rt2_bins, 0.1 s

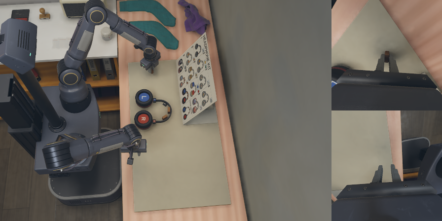R 361 -221 143, 0 0 -100, -100 8 0, 23. L 463 295 39, 0 0 -100, 72 70 0, 12. Base. Camera 441 -787 1706, 4 44 -90, 100 -8 1

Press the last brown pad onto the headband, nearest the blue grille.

0 128 128 128 128 128 128 202 130 120 130 128 128 128 239 128 128 128
